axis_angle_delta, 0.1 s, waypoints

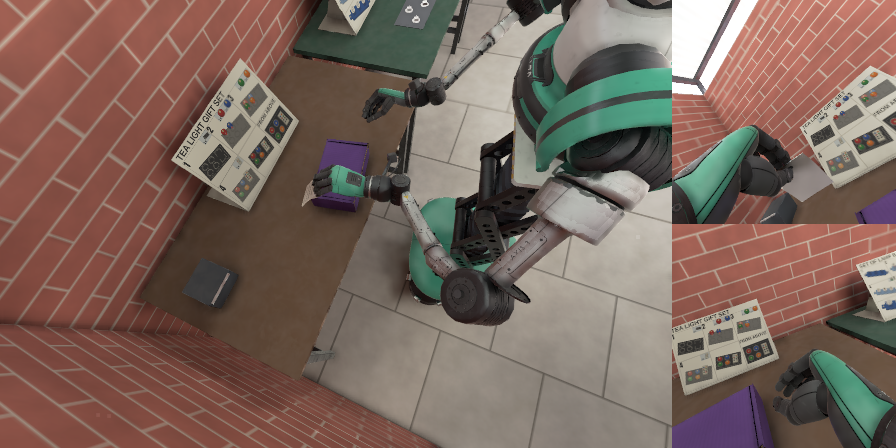R 456 -150 958, 62 56 -55, 72 -68 12, 6, tips 15 36 124, 21 58 126, 4 58 125, -12 58 122, -27 60 109. L 525 162 1037, 79 7 -61, -62 4 -79, 0, tips 15 -43 124, 21 -54 125, 4 -54 124, -12 -51 121, -27 -53 110. Base. Camera 280 542 1784, 21 -33 -92, -96 -23 -14

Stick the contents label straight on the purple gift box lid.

right position: 5.0 6.1 -0.2; rotation: -0.30 0.38 0.87 23.2; gripper: 0.6; thumb: 0.0 0.0 0.0; index: 0.0 0.0 0.0; middle: 0.0 0.2 0.0; ring: 0.0 0.0 0.0; little: 0.0 0.0 0.0
left position: -1.5 -12.3 -3.8; rotation: -0.41 -0.86 -0.30 9.0; thumb: 0.0 -0.8 -0.3; index: -0.1 0.5 -0.2; middle: 0.0 0.4 -0.2; ring: 0.0 0.0 0.0; little: 0.0 0.0 0.0
base: 0.0 -0.1 0.0
